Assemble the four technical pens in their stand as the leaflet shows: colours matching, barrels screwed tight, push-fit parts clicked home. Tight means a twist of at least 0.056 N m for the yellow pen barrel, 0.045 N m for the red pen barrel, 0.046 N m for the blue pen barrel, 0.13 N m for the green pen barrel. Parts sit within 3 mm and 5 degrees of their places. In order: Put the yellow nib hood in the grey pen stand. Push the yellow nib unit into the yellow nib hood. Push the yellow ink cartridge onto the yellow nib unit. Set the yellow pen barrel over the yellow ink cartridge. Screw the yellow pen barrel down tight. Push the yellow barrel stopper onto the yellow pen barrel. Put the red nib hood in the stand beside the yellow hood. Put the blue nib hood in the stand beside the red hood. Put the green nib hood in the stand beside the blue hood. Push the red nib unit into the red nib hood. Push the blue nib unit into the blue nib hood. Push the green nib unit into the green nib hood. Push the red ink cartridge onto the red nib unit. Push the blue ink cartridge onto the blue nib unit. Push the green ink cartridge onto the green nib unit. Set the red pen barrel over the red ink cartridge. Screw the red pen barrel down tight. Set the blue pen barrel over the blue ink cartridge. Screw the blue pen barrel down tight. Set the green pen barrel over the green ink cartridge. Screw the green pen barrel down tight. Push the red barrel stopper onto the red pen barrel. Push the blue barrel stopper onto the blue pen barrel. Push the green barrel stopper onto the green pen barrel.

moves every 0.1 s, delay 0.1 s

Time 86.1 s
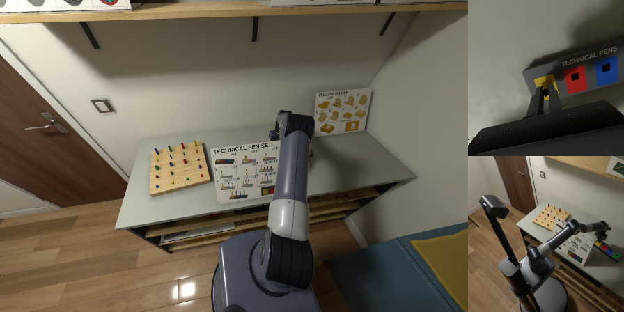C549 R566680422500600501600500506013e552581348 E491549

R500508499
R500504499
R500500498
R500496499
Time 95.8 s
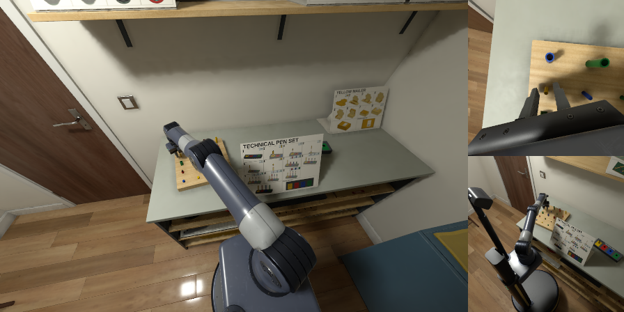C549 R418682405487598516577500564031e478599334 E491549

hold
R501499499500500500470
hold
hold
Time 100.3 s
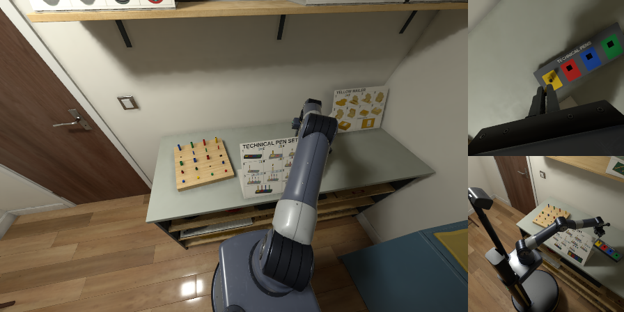C549 R598662430504598520598500481007e565578342 E491549

R504506500
R501501499
hold
R499499499
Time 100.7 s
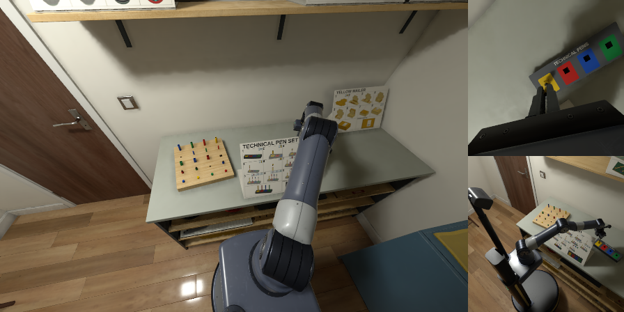C549 R600665430504598521598500480007e567581343 E491549

hold
hold
R499499499
R498498499
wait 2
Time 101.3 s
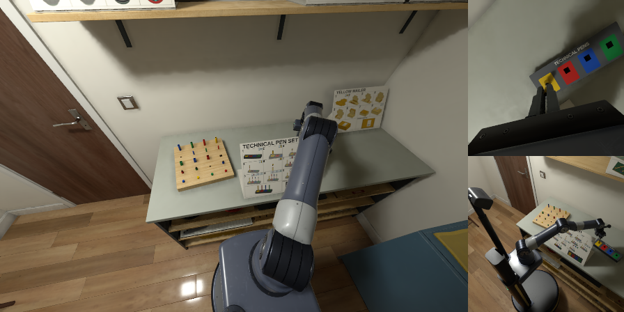C549 R600665430504598521598500480007e567581343 E491549

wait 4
R500503499
R500506499
R500507499
R500506499
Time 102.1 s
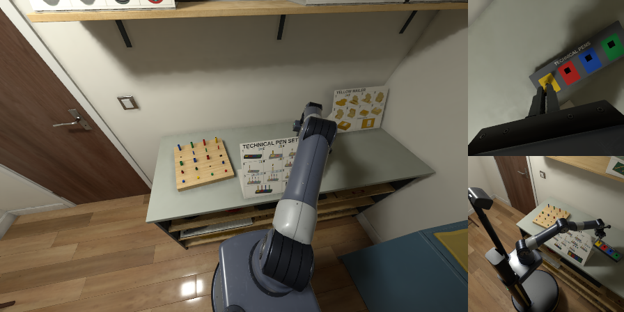C549 R600667430504598521598500480007e567582343 E491549

R500505499
R500506499
R500507499
R499509499
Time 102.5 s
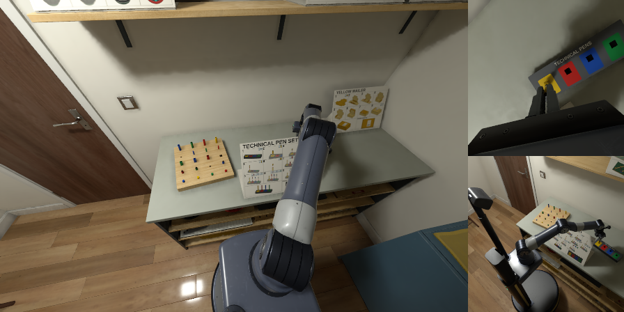C549 R600668430504598521598500480007e567583344 E491549

R499511499
R499512499
R500508499
hold
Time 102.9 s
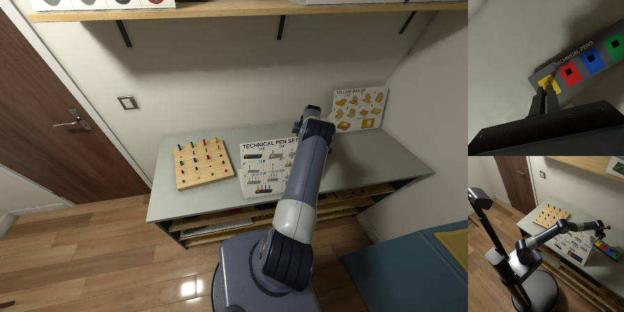C549 R600670431504598521598500480007e567584344 E491549

R499504498
R499499497
R499496498
R500494499
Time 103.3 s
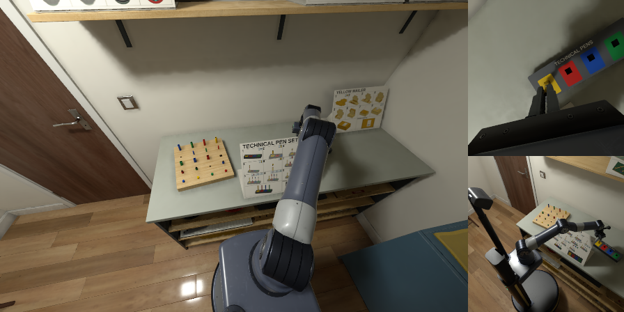C549 R600670430504598521598500480007e567583344 E491549

R500494499
R500496499
hold
hold
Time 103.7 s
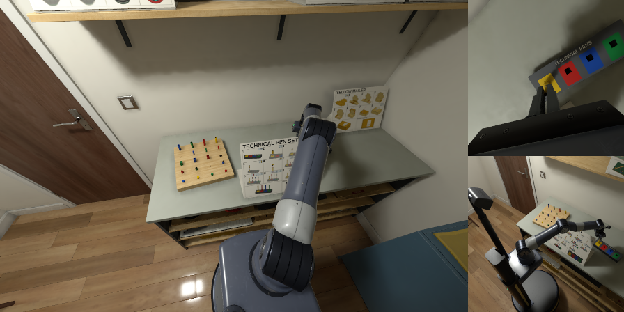C549 R600668430504598521598500480007e567583344 E491549

hold
R500501499
R500503499
R500503499
R499501498500500500523
R499500498
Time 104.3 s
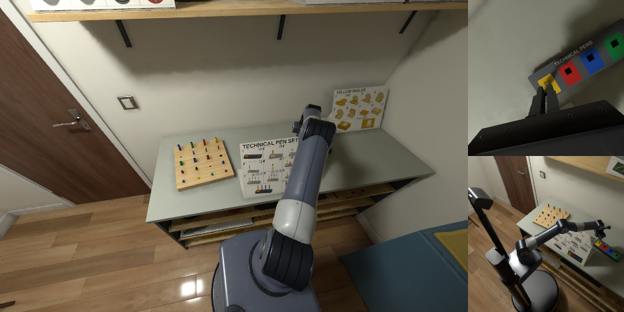C549 R600669430504598521598500480007e567584344 E491549

hold
hold
hold
hold
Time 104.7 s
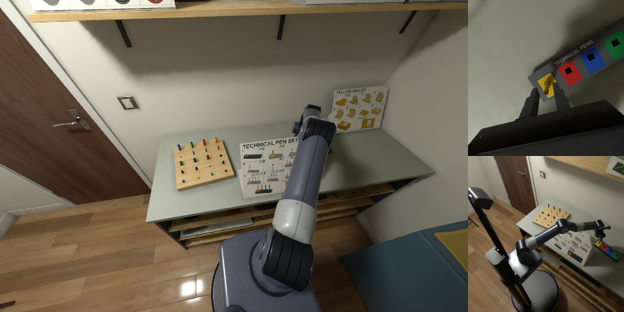C549 R600670430504598521598500480030e567583344 E491549

R500488499
R498477499
R490473500500499500500
R479476500500498500500
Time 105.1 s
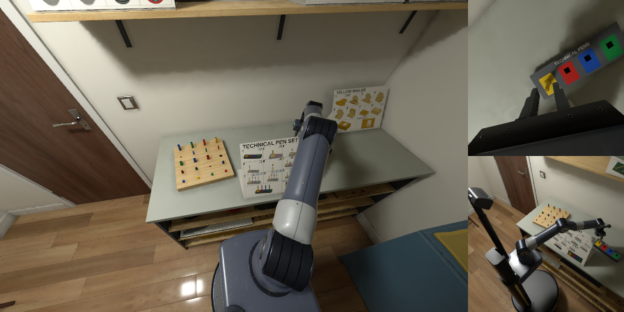C549 R599663430504598521598500480030e566581343 E491549

R466484501500497500500
R456492502500496500500
R451498503501496500500
R448501503501496500500
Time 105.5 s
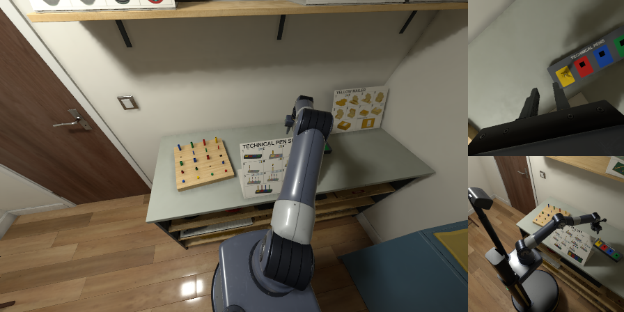C549 R583658431503598521599500485030e559573342 E491549

R447502503501495500500
R447502503501495500500
R448502502500495500500
R447502502500495500500
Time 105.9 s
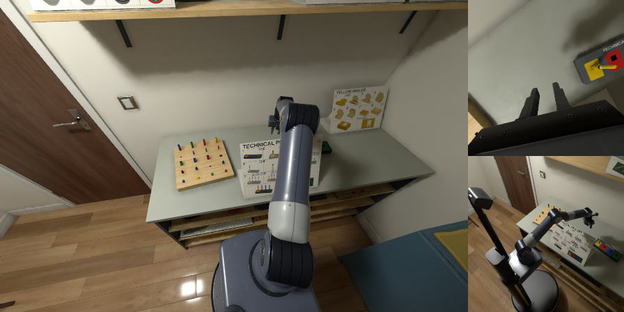C549 R559659433502597523600500492030e548569342 E491549

R448502503501496500500
R447502503501496500500
R448502503501495501500
R447502503501495501500
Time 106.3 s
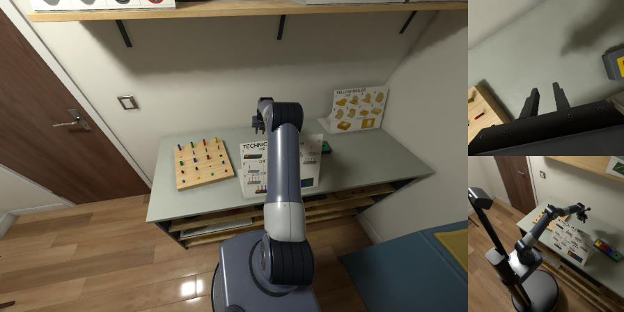C549 R536660434501597523600500498030e537568343 E491549

R447503503501496500500
R448503503501496500500
R448502503500495500500
R448502503500495501500
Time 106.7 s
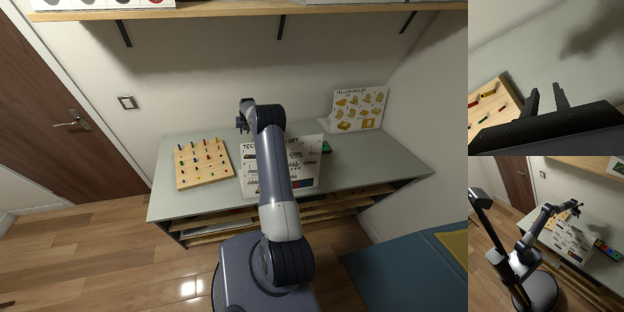C549 R513662435499597524600500505030e526570344 E491549

R447503504501495501500
R448502503501496500500
R449503503501496500500
R451505503501496501500
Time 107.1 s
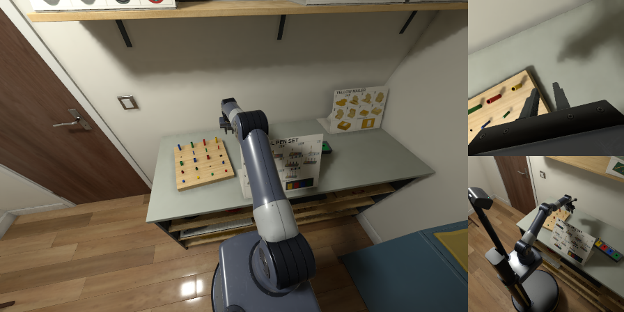C549 R490663437497597525599500512030e514577345 E491549

R457509502501496501500
R464512502501496500500
R477513501
R490512500
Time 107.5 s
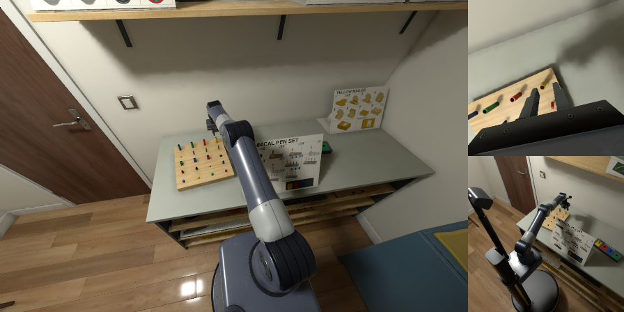C549 R472668438496597525598499518030e504588346 E491549

R497506500
hold
hold
hold
hold
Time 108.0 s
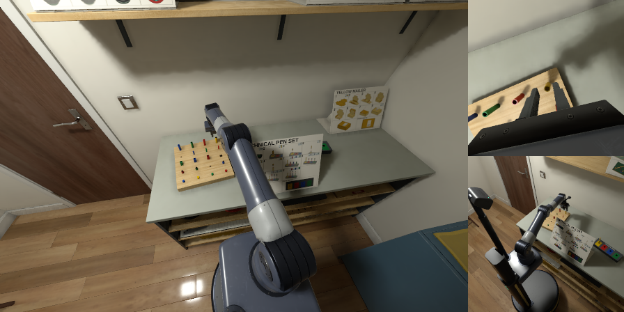C549 R470671438496597526598500518030e503591347 E491549

hold
R503499499
hold
hold
hold
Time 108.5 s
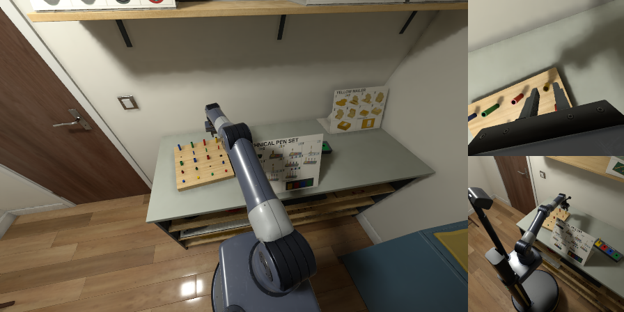C549 R470671438496597526598500518030e503591347 E491549

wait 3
R500506500
R500513501
R500517500
R501516499
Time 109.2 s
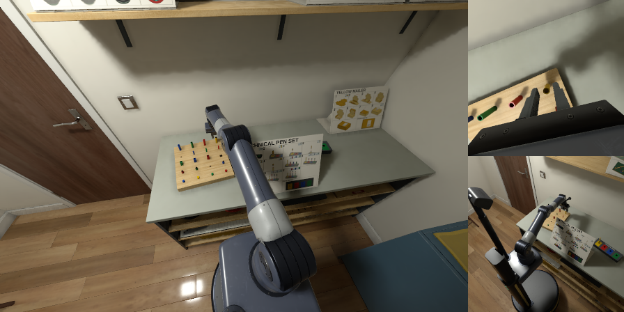C549 R470675439496597526598500518030e503593347 E491549

R501512499
R501509499
R501504499
hold
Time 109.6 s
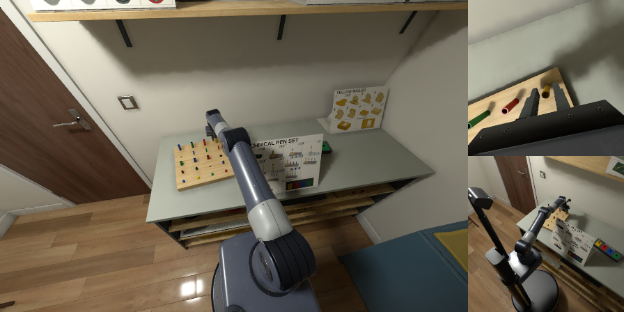C549 R470680438496597526598500518030e502597348 E491549

hold
R501499499500500501470
hold
R501499499500500500500
hold
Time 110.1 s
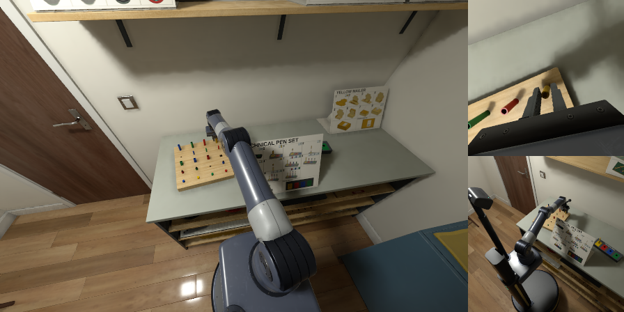C549 R470680438495597525598500518017e503597348 E491549

hold
hold
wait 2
R501489500
R502479499
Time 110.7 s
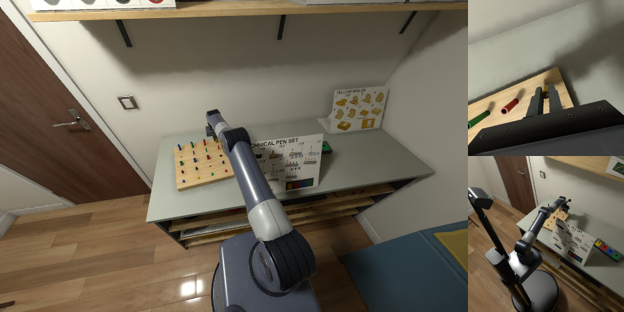C549 R470680438495597525598500518013e503597348 E491549

R507474498500501500500
R515475496500503500500
R527478494500505500500
R538483492500507500500
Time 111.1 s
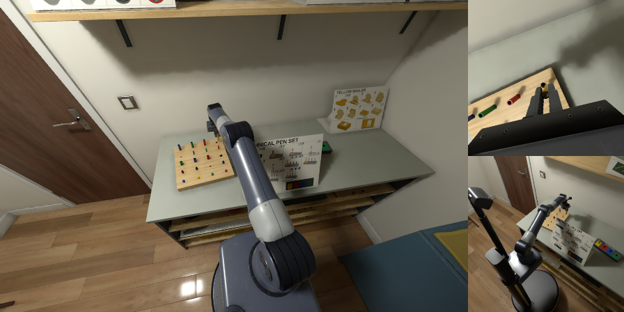C549 R473671438496597526599500516013e504589347 E491549

R546487490500508500500
R550488489500509500500
R553489488500510500500
R552491488500510500500
